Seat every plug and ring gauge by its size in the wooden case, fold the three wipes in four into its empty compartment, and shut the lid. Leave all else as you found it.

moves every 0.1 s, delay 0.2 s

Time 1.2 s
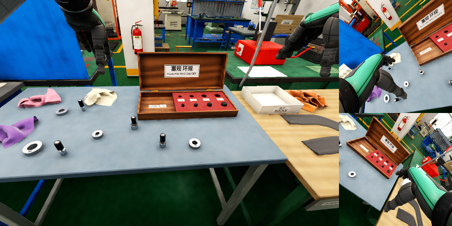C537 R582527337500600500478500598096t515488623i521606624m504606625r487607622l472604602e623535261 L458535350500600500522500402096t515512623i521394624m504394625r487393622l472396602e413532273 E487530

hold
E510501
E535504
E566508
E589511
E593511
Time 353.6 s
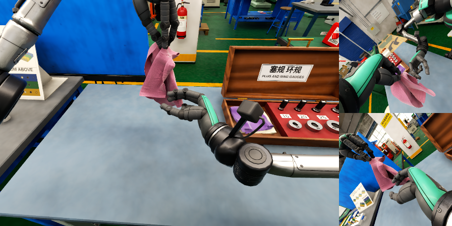C544 R501560320409508540540500592026t515526624i523568625m506567625r490540566l478539559e615543261 L499529336525596492409526531000t515462625i524450626m504452626r490457556l478458551e424533295 E504536

hold
hold
R500499501
R500499503
R501499505
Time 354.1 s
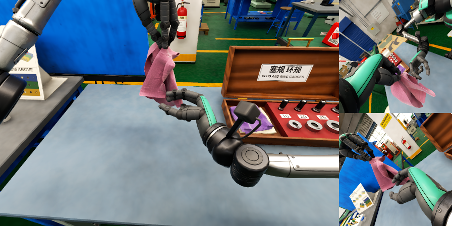C544 R500560320409508541541500591026t515526624i523568625m506567625r490540566l478539559e614544262 L499529336525596492409526531000t515462625i524450626m504452626r490457556l478458551e424533296 E504536

R502499507
R503499509
R503499510
R501499510
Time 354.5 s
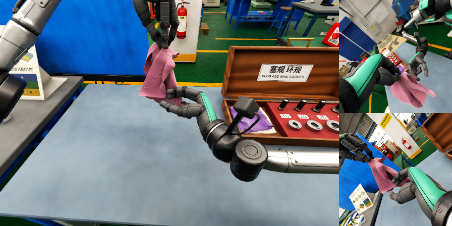C544 R501560323409508540541500591026t515526624i523568625m506567625r490540566l478539559e614544262 L499529336525596492409526531000t515462625i524450626m504452626r490457556l478458551e424533296 E504536

R500499510
R500499510
R500500508
R500500506
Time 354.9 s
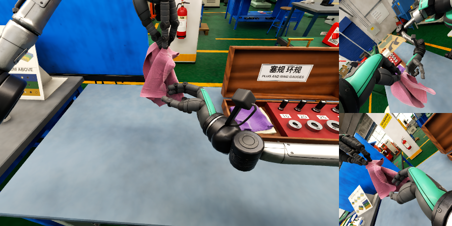C544 R502560327409508540541500591026t515526624i523568625m506567625r490540566l478539559e613543263 L499529336525596492409526531000t515462625i524450626m504452626r490457556l478458551e424533296 E504536

R500500504
hold
hold
hold
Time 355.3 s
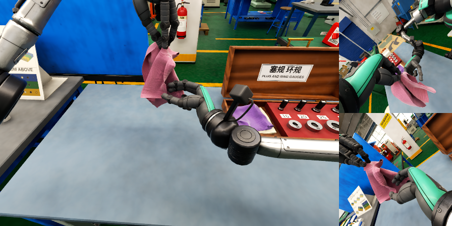C544 R502560330409508541541500591026t515526624i523568625m506567625r490540566l478539559e613543263 L499529336525596492409526531000t515462625i524450626m504452626r490457556l478458551e424533296 E504536

R499500500
R497500500
R496500501
R495500502
R494500502
